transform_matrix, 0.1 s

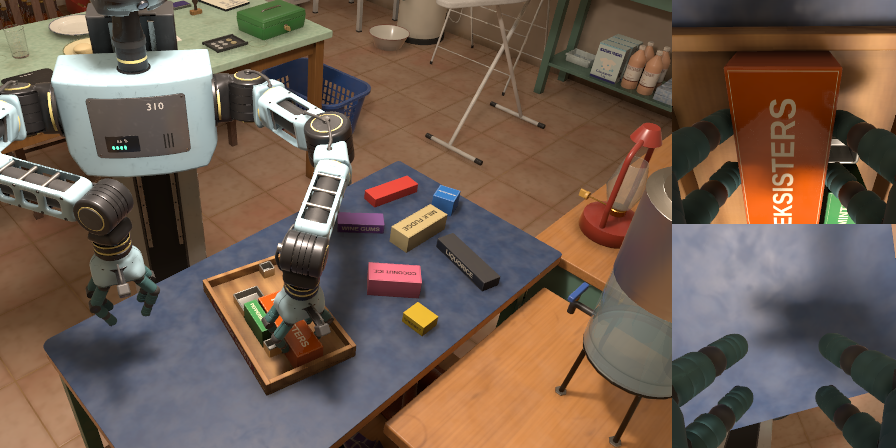R 513 -38 115, 0 -1 -100, 20 -98 1, 40, tips 19 -29 131, 19 28 131, -19 28 131, -19 -28 131. L 573 255 53, -13 -3 -99, 29 -96 -1, 49, tips 19 32 131, 19 -33 131, -19 -33 131, -19 32 131. Base. Camera 1318 110 913, -76 21 -62, 23 97 5
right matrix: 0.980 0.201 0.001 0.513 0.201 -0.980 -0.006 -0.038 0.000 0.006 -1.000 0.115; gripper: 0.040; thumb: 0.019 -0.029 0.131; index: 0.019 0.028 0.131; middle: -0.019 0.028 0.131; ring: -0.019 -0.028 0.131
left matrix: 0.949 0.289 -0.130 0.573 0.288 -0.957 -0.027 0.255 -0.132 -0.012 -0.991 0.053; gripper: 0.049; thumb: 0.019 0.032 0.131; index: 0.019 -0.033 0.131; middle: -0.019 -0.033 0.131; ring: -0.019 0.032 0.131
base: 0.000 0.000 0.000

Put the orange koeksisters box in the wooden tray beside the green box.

right gripper: 0.043; thumb: 0.019 -0.030 0.131; index: 0.019 0.030 0.131; middle: -0.019 0.030 0.131; ring: -0.019 -0.030 0.131
left matrix: 0.949 0.289 -0.126 0.574 0.289 -0.957 -0.023 0.255 -0.128 -0.014 -0.992 0.055; gripper: 0.053; thumb: 0.019 0.035 0.131; index: 0.019 -0.036 0.131; middle: -0.019 -0.036 0.131; ring: -0.019 0.035 0.131
